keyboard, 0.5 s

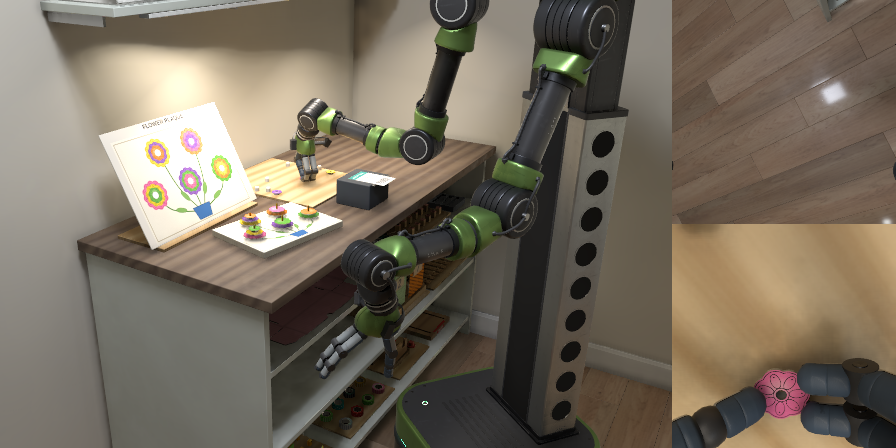R -91 725 2094, -1 100 2, 41 2 -91, 16, tips 0 -18 129, 12 15 130, -12 16 130. L 47 773 1137, -34 94 -1, 86 31 40, 126, tips 0 75 145, 12 -74 147, -12 -74 147. Base. Camera 1538, 0 39 92, 100 -1 0

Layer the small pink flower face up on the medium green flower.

R> a4 r29 s20 x15 thumb 0 1 -1
